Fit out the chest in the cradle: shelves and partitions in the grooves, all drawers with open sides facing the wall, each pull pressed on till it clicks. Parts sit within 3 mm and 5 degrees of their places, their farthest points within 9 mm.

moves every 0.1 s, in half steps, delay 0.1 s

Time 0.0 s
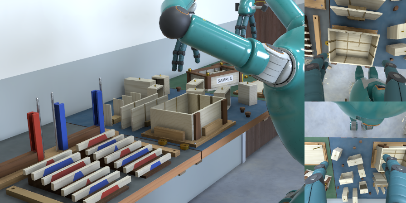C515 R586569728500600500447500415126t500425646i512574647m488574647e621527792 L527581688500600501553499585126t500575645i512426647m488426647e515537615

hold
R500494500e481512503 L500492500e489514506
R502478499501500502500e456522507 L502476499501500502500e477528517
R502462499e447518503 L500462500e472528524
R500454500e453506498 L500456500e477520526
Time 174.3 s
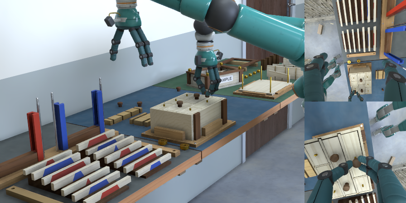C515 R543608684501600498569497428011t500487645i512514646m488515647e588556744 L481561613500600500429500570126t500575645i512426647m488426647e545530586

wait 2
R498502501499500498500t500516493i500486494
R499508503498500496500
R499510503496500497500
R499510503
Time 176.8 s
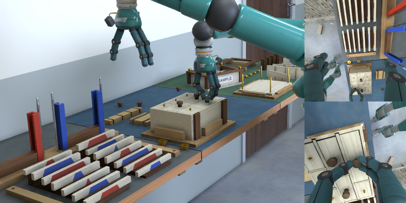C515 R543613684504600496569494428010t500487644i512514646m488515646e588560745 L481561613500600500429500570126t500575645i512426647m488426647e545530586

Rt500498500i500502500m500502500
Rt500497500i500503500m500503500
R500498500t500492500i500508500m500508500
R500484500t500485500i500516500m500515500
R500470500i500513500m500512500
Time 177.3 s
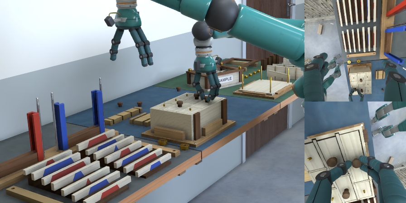C515 R543613684504600496569494428020t500482645i512518646m488519647e588560745 L481561613500600500429500570126t500575645i512426647m488426647e545530586

R503464505501500502500t500492500i500507500m500507500e504474503
R508466514502500504500m500502500e507474510
R521474536505500504500e521478532
R535478561506500503500
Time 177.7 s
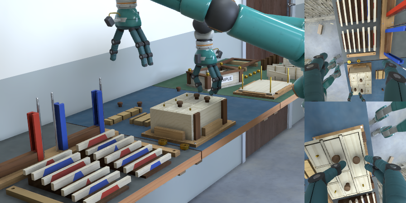C515 R544607686502600497569496428044t500469645i512530646m488530647e589555746 L481561613500600500429499570126t500575645i512426647m488426647e545530586

R545484580
R551486591503500501500
R553488596
R553490596e580490573
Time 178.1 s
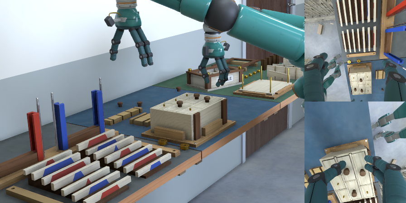C515 R553603701500600500569500428044t500469645i512530646m488530647e599553759 L481561613500600500429499570126t500575645i512426647m488426647e545530586

R552492594
R552492594
R552494594500500500500
R553496596
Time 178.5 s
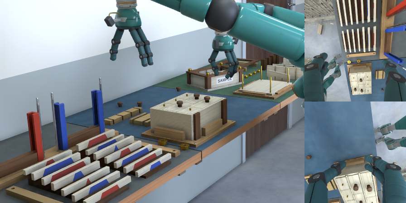C515 R564600722500600500569500428044t500469645i512530646m488530647e617552774 L481561613500600500429499570126t500575645i512426647m488426647e545530586

R555496595
R552498594e597486530
R551498593e598482523
R551500591
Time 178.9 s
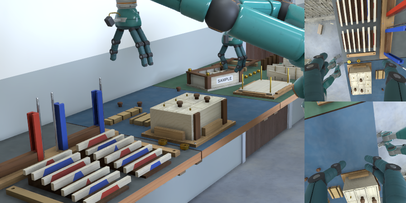C515 R575600743500600500569500428044t500469645i512530646m488530647e638550783 L481561613500600500429499570126t500575645i512426647m488426647e545530586

R545502580
R537508566
R523508544
R513510525
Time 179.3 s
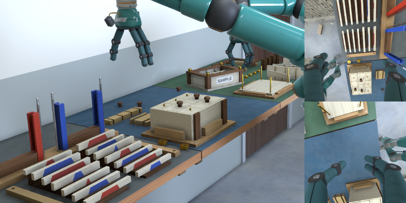C515 R585600760500600500569500428044t500469645i512530646m488530647e655547785 L481561613500600500429500570126t500575645i512426647m488426647e545530586

R506506511
hold
hold
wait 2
B503498504
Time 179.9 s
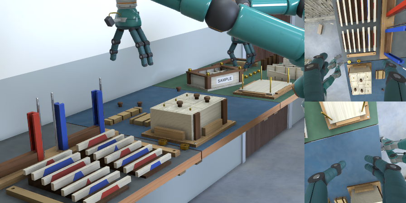C515 R587601763500600500569500428044t500469645i512530646m488530647e658547785 L481561613500600500429500570126t500575645i512426647m488426647e545529586

B511493514
B523486529
L494502506499500498500 B535479544
R494506506 B544474555
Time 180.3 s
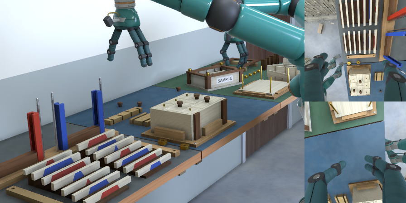C515 R576601764500600501574501432044t500469645i512530646m488530647e649547789 L479561608499600501425499566126t500575645i512426647m488426647e545529586

B549471563
B552470566
L501502497 B551471565
B547474559
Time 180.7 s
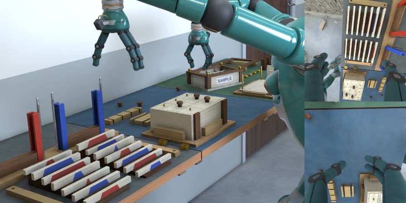C515 R538601766500600500585500447044t500469645i512530646m488530647e608547803 L472561594500600500414500551126t500575645i512426647m488426647e541529585

B539478550
B529483538
B517489523
hold
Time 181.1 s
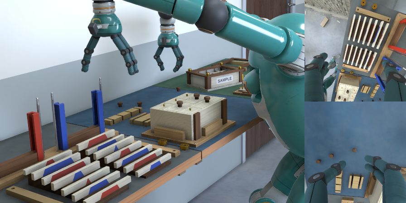C515 R510602762501600500591500459044t500469645i512530646m488530647e571547808 L468561583500600500408500538126t500575645i512426647m488426647e539530582

hold
hold
hold
hold
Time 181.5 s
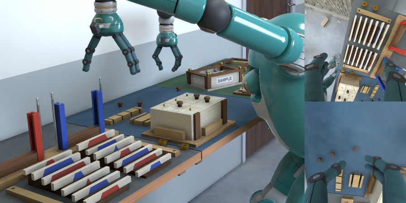C515 R510601761500600500591500460044t500469645i512530646m488530647e568547809 L469561582500600500408500538126t500575645i512426647m488426647e538530582

hold
hold
R502510499
R500526500
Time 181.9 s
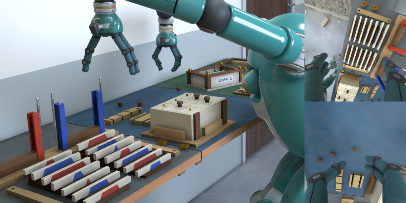C515 R510602761500600500592500460044t500469645i512530646m488530647e568547809 L469561582500600500408500538126t500575645i512426647m488426647e538530582

R501552502
R503570501
R503582501
R503582501
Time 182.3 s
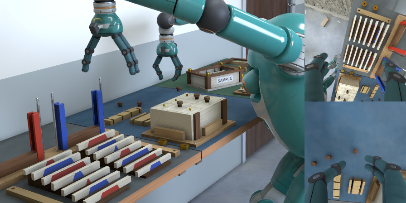C515 R510614762500600500592500460044t500469645i512530646m488530647e568549809 L469561582500600500408500538126t500575645i512426647m488426647e538530582

R503572501
R502556499
R502538499500498500500
R500522500
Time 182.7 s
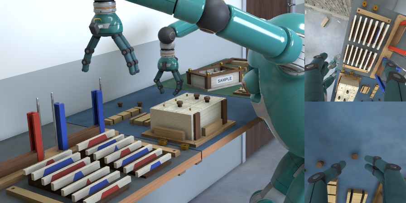C515 R511628762500600500592500460044t500469645i512530646m488530647e566554810 L469561582500600500408500538126t500575645i512426647m488426647e538530582

R500510500
hold
R500500500
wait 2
R496508500t500504501i500496501m500495500
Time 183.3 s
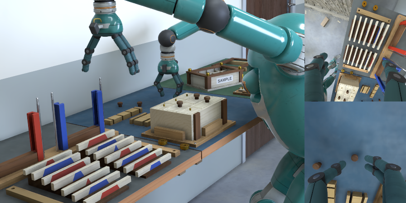C515 R511630762500600500592500461044t500469645i512530646m488530647e566555810 L469561582500600500408500538126t500575645i512426647m488426647e538530582

R492520502
R494532501t500504500i500495500m500495500
R498538501t500505500i500494500m500495500
R500532500t500506500i500494500m500495500
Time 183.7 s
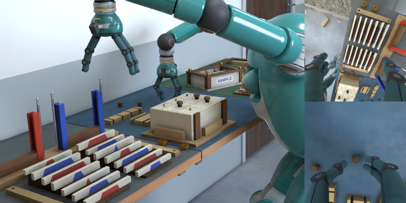C515 R510635762500600500592500461035t500473646i512526647m488525647e565557809 L469561582500600500408500538126t500575645i512426647m488426647e538530582

R500520500t500505500i500494500m500495500
R500510500t500505500i500494500m500495500
Rt500505500i500494500m500495500
Rt500505500i500494500m500495500
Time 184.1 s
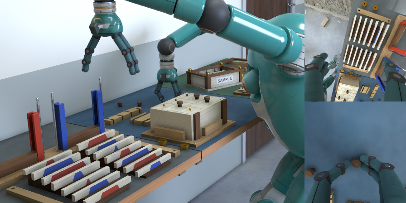C515 R510639762500600500592500461022t500480646i512518647m488519647e564559809 L469561582500600500408500538126t500575645i512426647m488426647e538530582

Rt500505500i500494500m500495500
Rt500505500i500494500m500495500
Rt500501500i500498500m500497500
Rt500507497i500494497m500495498
R500498500t500514494i500489495m500490496
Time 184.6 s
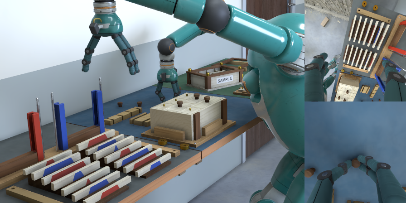C515 R510639762500600500592500461014t500483646i512514648m488515647e564559809 L469561582500600500408500538126t500575645i512426647m488426647e538530582

R499484498t500519491i500486494m500486494
R500464496
R502438483t500518492i500486494m500486494e503472496
R507420467
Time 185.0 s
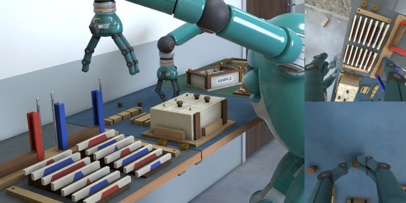C515 R510635762500600500592500461011t500486645i512512647m488514647e564557809 L469561582500600500408500538126t500575645i512426647m488426647e538530582

R511418444
R514430424
R514442411
R516452406
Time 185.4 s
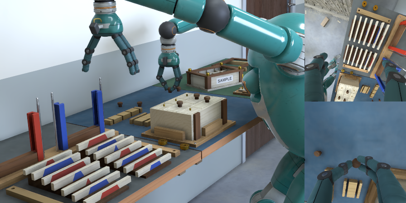C515 R512619750500600500592500461010t500486645i512512647m488514647e561553807 L469561582500600500407500538126t500575645i512426647m488426647e538529582

R515460401499500498500
R515468397
R516474394e425500436
R518480393e428496428
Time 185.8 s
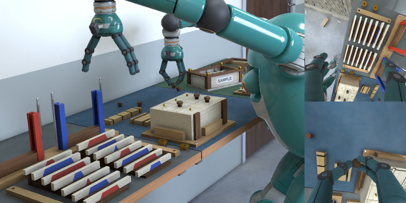C515 R515610729501600500592500460010t500486645i512512647m488514647e546555797 L469561582500600500408500538126t500575645i512426647m488426647e538529582

R516484394e431496421
R516486394499500498500
R518490393
R518492393
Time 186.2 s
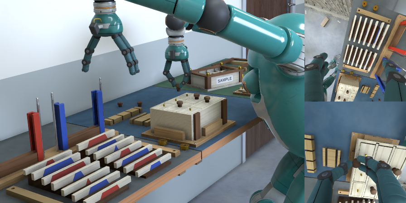C515 R519606706501600500592499460010t500486645i512512647m488514647e531554780 L469561582500600500408500538126t500575645i512426647m488426647e538530582

R517496391
R515500392497500499500
R516502394e472498397
R517504396e481494399
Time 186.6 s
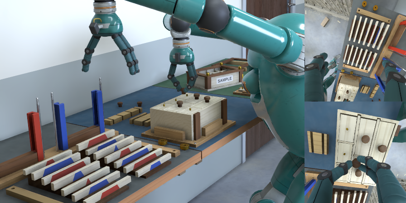C515 R523605683502600500592498460010t500486645i512512647m488514647e521554758 L469561582500600500408500538126t500575645i512426647m488426647e538530582

R515508408e488496414
R512512428
R507512453
R504512473
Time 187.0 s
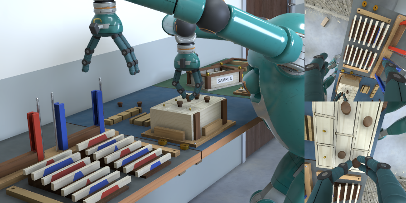C515 R526607664502600499592498460010t500486645i512512647m488514647e518553738 L469561582500600500407500538126t500575645i512426647m488426647e538530582

R502508490
R501504497499500498500
hold
hold
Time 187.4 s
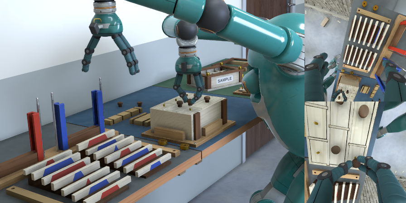C515 R527608660502600499592498460010t500486645i512512647m488514647e518555735 L469561582500600500408500538126t500575645i512426647m488426647e538530582

hold
R499502503
R500506504497500499500
R500510504496500497500
R499510503
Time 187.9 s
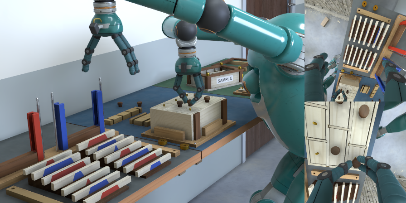C515 R527609661503600498592496460010t500486645i512512647m488514647e518555736 L469561582500600500408500538126t500575645i512426647m488426647e538530582

R498508501
R499508498
R500510500
R500510500
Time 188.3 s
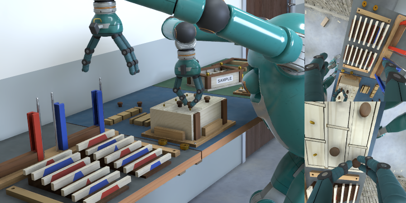C515 R527611661504600497592495461010t500486645i512512647m488514647e518557737 L469561582500600500407500538126t500575645i512426647m488426647e538530582

R500506500
R500502500
hold
Rt500517493m500485494
R500502500t500522489i500482491m500481491
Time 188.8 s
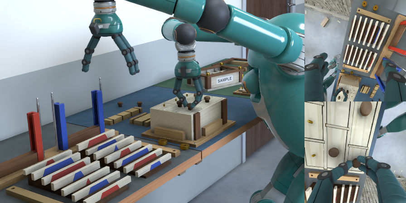C515 R527612661504600497592495461010t500486645i512512647m488514647e518558737 L469561582500600500408500538126t500575645i512426647m488426647e538530582

R500504500t500528484i500476488m500476488
R500508500t500529484m500475488
R500510500
R500512500
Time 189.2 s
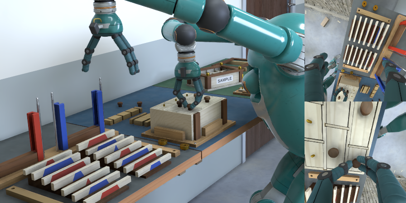C515 R527613661504600497592495460009t500486645i512512646m488514646e518558737 L469561582500600500408500538126t500575645i512426647m488426647e538530582

R500516500
R500516500
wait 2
R500508500502500499500t500519491i500484494m500483493
R500502500t500505498i500496499m500496499
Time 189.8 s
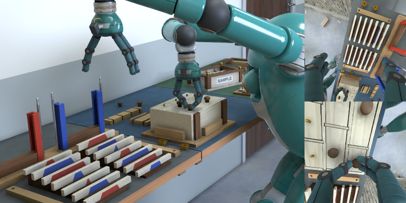C515 R527613661504600497592495461009t500486645i512512646m488514646e518558737 L469561582500600500408500538126t500575645i512426647m488426647e538530582

R500500500t500499500i500501500m500501500
Rt500498500i500502500m500502500
Rt500497500i500503500m500503500
R500498500t500495500i500506500m500505500
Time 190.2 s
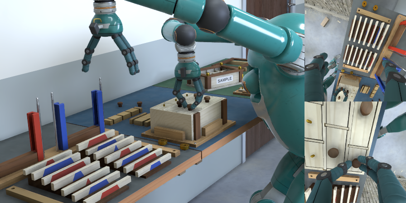C515 R527613661504600497592495460014t500484645i512514647m488516647e518558737 L469561582500600500408500538126t500575645i512426647m488426647e538530582

R500486500t500486500i500517499m500515499
R500470500i500516500m500513500
R499464503501500502500t500491500i500510500m500508500
R497468511
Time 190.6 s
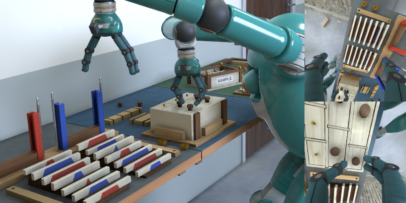C515 R527609661504600498592496461041t500471645i512529646m488529646e518557736 L469561582500600500408500538126t500575645i512426647m488426647e538530582

R486478533502500504500
R475490556503500505500e505486552
R467502579e509492577
R460508591502500504500e513506588
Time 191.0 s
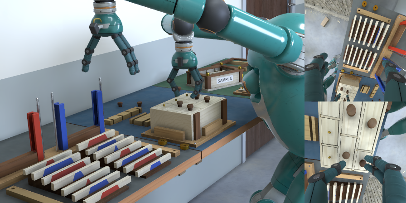C515 R523605669501600499592499460044t500469645i512530646m488530646e519553742 L469561582500600500408500538126t500575645i512426647m488426647e538530582

R457514598e518514590
R457516598e525508591
R457516598
R459518597
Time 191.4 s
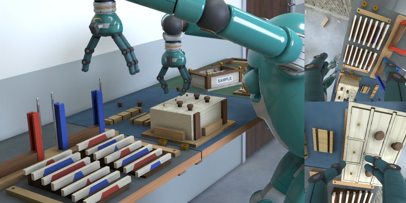C515 R514608690499600499592500460044t500469645i512530646m488530646e522555762 L469561582500600500408500538126t500575645i512426647m488426647e538529582

R459520597
R458520595
R458522595
R459522597502498499500
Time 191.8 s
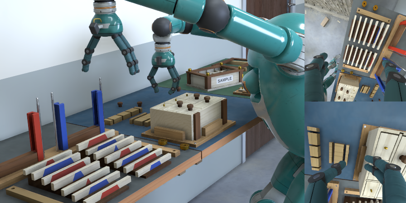C515 R505612711500600499592500461044t500469645i512530646m488530646e530557779 L469561582500600500408500538126t500575645i512426647m488426647e538530582

R457522598
R458524595500500500500e541498548
R458524595
R458524595
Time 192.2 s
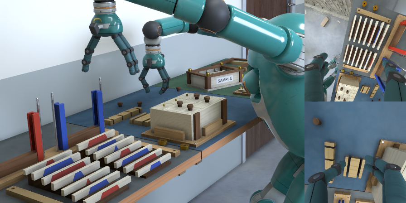C515 R495617732500600500592500461044t500469645i512530646m488530646e539559791 L469561582500600500408500538126t500575645i512426647m488426647e538530582

R458526595
R458528592
R458528592
R460528591
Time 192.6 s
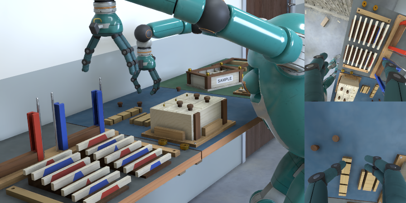C515 R486623752500600500592500461044t500469645i512530646m488530646e545560797 L469561582500600500408500538126t500575645i512426647m488426647e538530582

R466526577
R472526562e507504505
R481520542
R490514524
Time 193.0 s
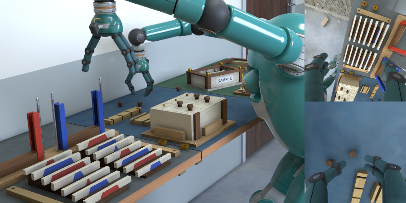C515 R480629768500600500592500461044t500469645i512530646m488530646e547562799 L469561582500600500407500538126t500575645i512426647m488426647e538530582

R496508509
hold
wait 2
R500500500498500501500
hold
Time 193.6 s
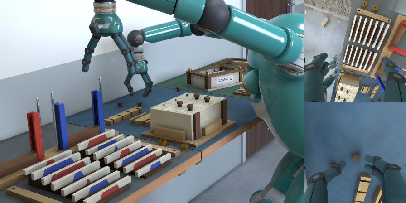C515 R479630770500600500592500461044t500469645i512530646m488530646e547563799 L469561582500600500408500538126t500575645i512426647m488426647e538530582

hold
hold
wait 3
R499510498t500504500i500495500m500495500
R499520498
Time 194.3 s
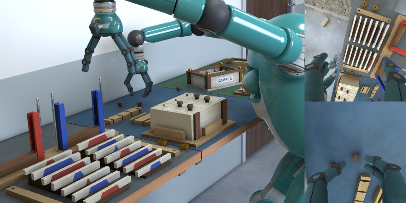C515 R479630770500600500592500461043t500469645i512530646m488529646e547563799 L469561582500600500408500538126t500575645i512426647m488426647e538530582

R500532500t500504500i500495500m500495500
R500538500t500504500i500495500m500495500
R500532500t500504500i500495500m500495500
R500520500t500504500i500495500m500495500
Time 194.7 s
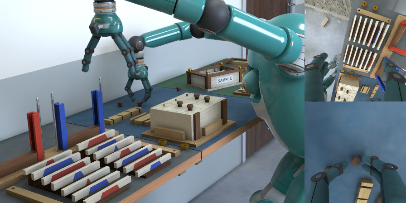C515 R479637770500600500592500461032t500474645i512524646m488523646e547565798 L469561582500600500408500538126t500575645i512426647m488426647e538530582

Rt500504500i500495500m500495500
Rt500504500i500495500m500495500
Rt500504500i500495500m500495500
Rt500504500i500495500m500495500
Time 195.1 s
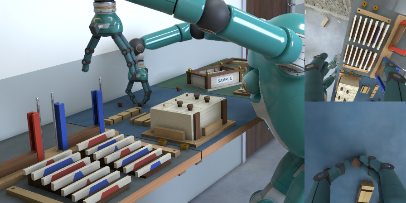C515 R479639770500600500592500461021t500479645i512518646m488517646e547566798 L469561582500600500408500538126t500575645i512426647m488426647e538530582

Rt500504500i500495500m500495500
Rt500504500i500495500m500495500
Rt500499500i500498500m500499500
Rt500506498i500496498m500496498
R499490498t500513495i500491496m500491496
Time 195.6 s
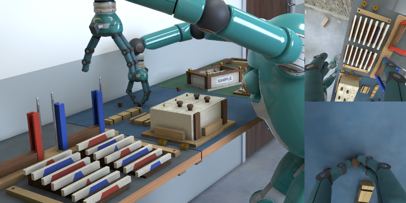C515 R479639770500600500592500461015t500481646i512513647m488513647e547566798 L469561582500600500408500538126t500575645i512426647m488426647e538530582

R503478494t500519492i500487494m500487494
R515468472
R525464448i500486495m500487495
R535460425
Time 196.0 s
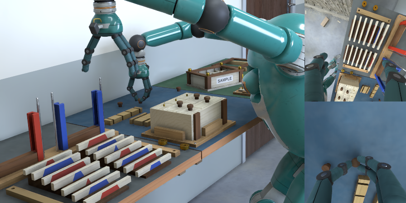C515 R481634766500600500592500461011t500484645i512513646m488512646e547565799 L469561582500600500408500538126t500575645i512426647m488426647e538530582

R542458412501500497500e490476490
R545458406e486482487
R545460406e482486483
R545466406498498496500
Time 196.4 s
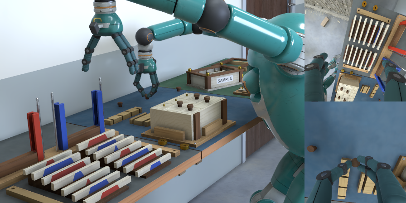C515 R490625747500600500592500461011t500484645i512512647m488512646e545561797 L469561582500600500407500538126t500575645i512426647m488426647e539529582

R544462404
R547466405
R544464404499500498500
R544466404e460486451
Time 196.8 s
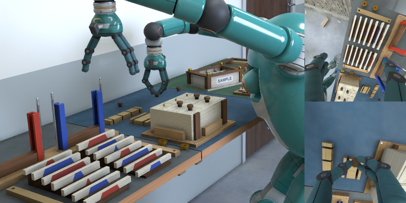C515 R499617726501600499592499462011t500484645i512512647m488512646e540559791 L469561582500600500407500538126t500575645i512426647m488426647e538529582

R546468403
R546470403499500498500
R545474406
R540478418499500498500
